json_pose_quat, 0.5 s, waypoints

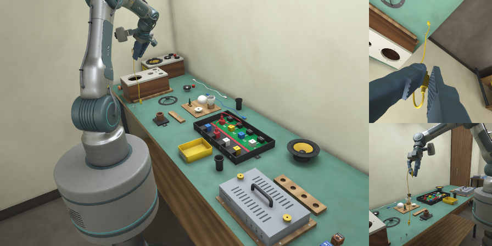R 527 376 354, -8 52 -85, -100 -7 5, 9. Base. Camera -367 -791 784, 62 60 -51, 65 -75 -10
{"arm": {"position": [0.527, 0.376, 0.354], "rotation": [0.167, -0.698, 0.663, 0.213], "gripper": 0.009}, "base": [0.000, 0.000, 0.000]}

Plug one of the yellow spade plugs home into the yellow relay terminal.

{"arm": {"position": [0.528, 0.376, 0.355], "rotation": [0.166, -0.698, 0.663, 0.214], "gripper": 0.000}}
